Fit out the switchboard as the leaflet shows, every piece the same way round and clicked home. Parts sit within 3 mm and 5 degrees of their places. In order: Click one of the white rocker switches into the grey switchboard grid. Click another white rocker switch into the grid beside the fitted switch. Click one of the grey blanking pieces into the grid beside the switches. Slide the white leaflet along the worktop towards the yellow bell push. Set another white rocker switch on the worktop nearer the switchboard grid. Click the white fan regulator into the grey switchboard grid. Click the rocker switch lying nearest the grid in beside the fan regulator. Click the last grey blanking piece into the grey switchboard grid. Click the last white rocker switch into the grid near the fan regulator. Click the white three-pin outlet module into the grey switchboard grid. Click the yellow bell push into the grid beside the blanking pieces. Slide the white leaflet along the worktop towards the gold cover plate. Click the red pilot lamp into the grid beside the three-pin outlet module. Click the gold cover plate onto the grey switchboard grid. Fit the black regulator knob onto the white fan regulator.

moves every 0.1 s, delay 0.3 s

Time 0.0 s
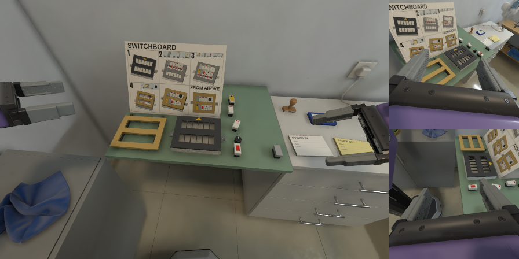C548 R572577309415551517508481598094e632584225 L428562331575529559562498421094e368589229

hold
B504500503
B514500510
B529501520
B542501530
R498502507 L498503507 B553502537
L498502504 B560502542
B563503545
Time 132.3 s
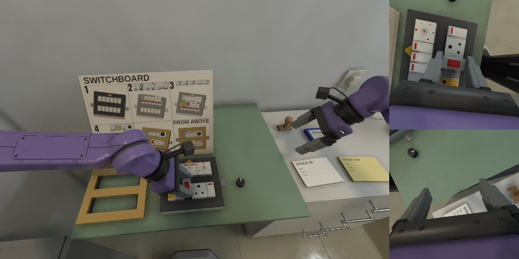C548 R582607334452587511522500598094e634575249 L498619300550587504507500400043e388559284

L500513500
L500512500
L500512500
L500513500
R500500501 L500512500
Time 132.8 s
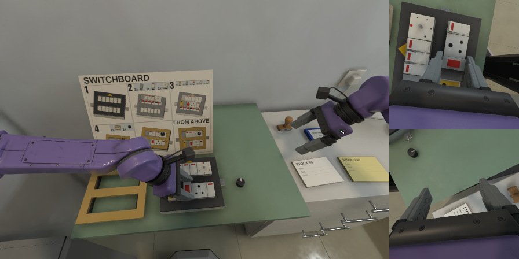C548 R582607334452587511522500598094e634575249 L498624300550587504507500400043e389561285

L500511500
hold
L500504500
L500502500
L500501500
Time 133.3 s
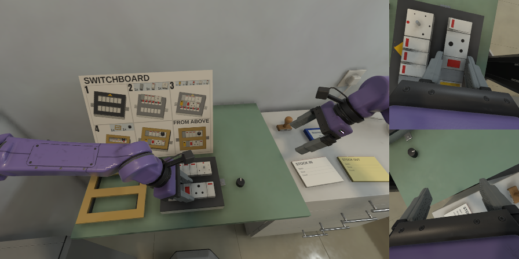C548 R582607334452587511522499598094e634575249 L498628301550586504507500400043e389563286

hold
hold
L500500500500500500500
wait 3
L500500500500500500512
hold
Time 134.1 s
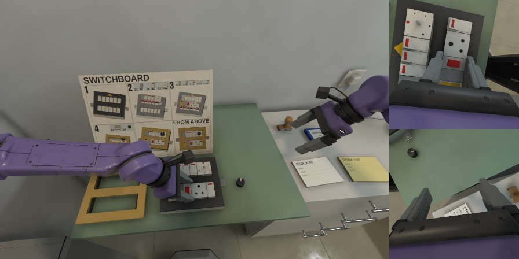C548 R582607334452587511522500598094e634575249 L497628300550586503507500400043e389563285

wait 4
L500484500
L497470500
L481469501
L462481502500500501497
L448491503500499502500
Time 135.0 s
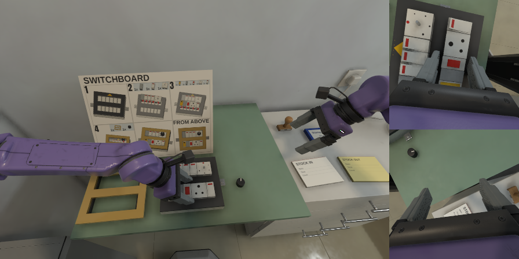C548 R582607334452587511522500598094e634575249 L497627300550586503507500400055e389562285

L443494503500499502496
L443495503500500502500
L444495503500500502496
L444495503500500503500
L444494502
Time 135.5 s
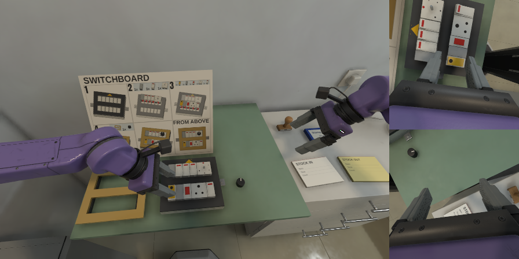C548 R582607334451587511521500598094e634575249 L482618301549587504508500400048e377562270

L443495502499500503500
L446495503
L462497502
hold
hold
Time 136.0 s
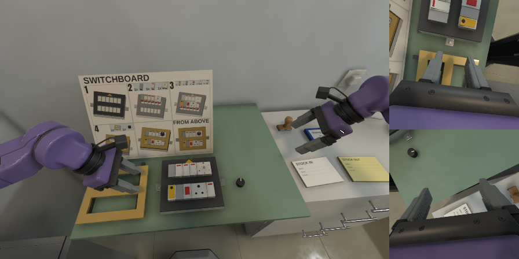C548 R582607334451587511521500598094e634575249 L460615303547588505508501400044e367569247

hold
hold
L499516500500500501500
L499532500
L500543500
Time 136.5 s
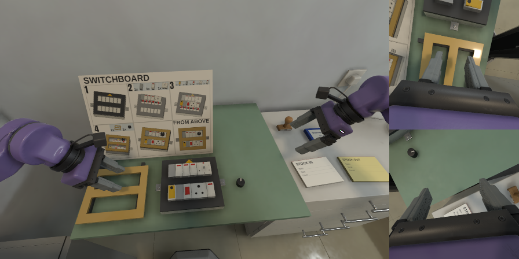C548 R582607334452587511522500598094e634575249 L448614304546589504508500400044e366572240

L500543500500501501500
L500535500
L500524499
L500513499
hold
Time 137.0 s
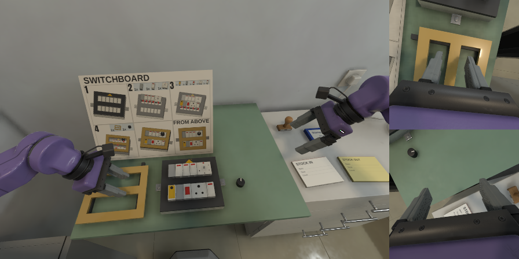C548 R582607334452587511522500598094e634575249 L448627304545589504508500400044e366574241

hold
L500500500500500500460
L500500500500500500460
L500500500500500500460
L500500500500500500490
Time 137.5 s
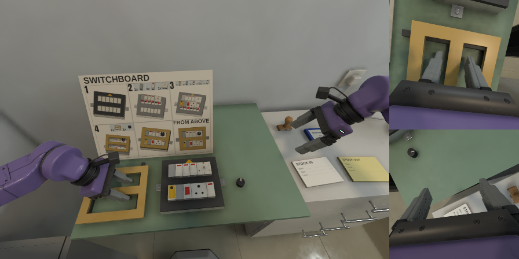C548 R582607334452587511522500598094e634575249 L448633303544590503507500400044e366574241

L500499500500500500490
L500499500500500500490
hold
hold
L500500500
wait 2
L500480500
L503461500
L516455502
L533465503
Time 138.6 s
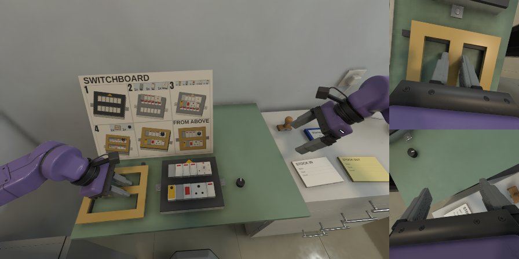C548 R582607334452587511522500598094e634575249 L448633303544590503507500400024e366574241

L548480506e509478547
L555491507500500499500
L559498507
L559500507
L559499507
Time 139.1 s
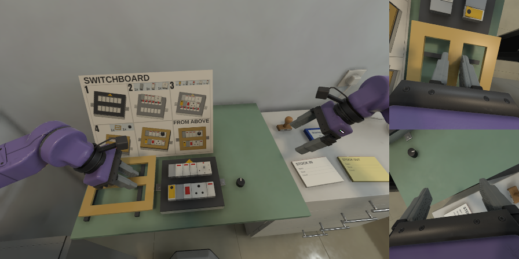C548 R582607334452587511522500598094e634575249 L460618305544590503507500400024e368568250

L560499507
L560499507
L560501507
L557504507
L552507506500500498500
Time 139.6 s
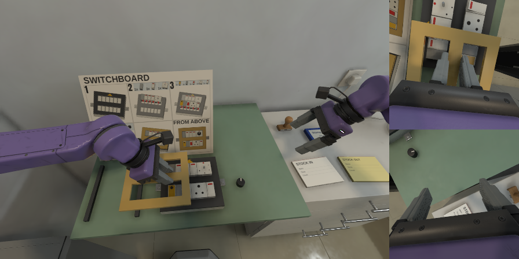C548 R582607334452587511522499598094e634575249 L483618307544590503507500400024e381559275

L535506504
L518503502
hold
hold
hold
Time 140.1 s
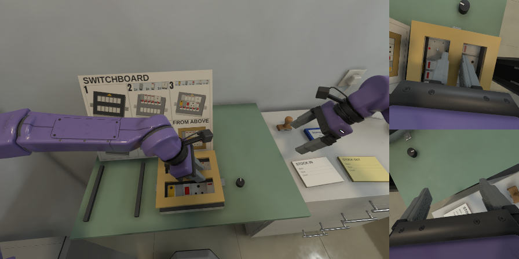C548 R582607334452587511522500598094e634575249 L506620310545589503507499400024e400556292

L499505500
L499510500500501501500
L499513500
L499512500
L500509500
